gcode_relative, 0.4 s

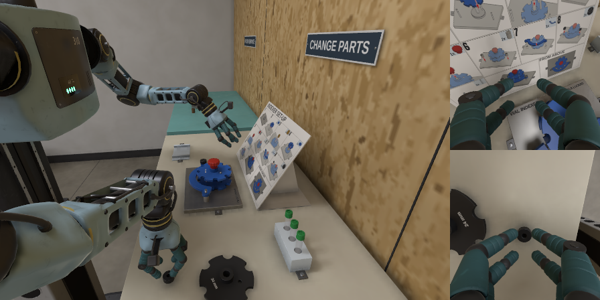R 289 -195 902, 0 0 -100, -100 1 0, 18, tips 18 -17 131, 19 17 131, -19 18 131, -19 -17 131. L 523 251 1016, 59 -25 -77, -38 -92 0, 31, tips 19 24 131, 19 -23 131, -19 -24 131, -19 23 131. Base. Camera 384 -578 1378, 11 89 -44, 99 -13 -1

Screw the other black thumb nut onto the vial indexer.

T1 G91 G1 X1.9 Y-0.4 Z-23.8 A0.0 B0.0 C0.0 S18.0
T2 G91 G1 X0.0 Y0.0 Z0.0 A0.0 B0.0 C0.0 S30.8
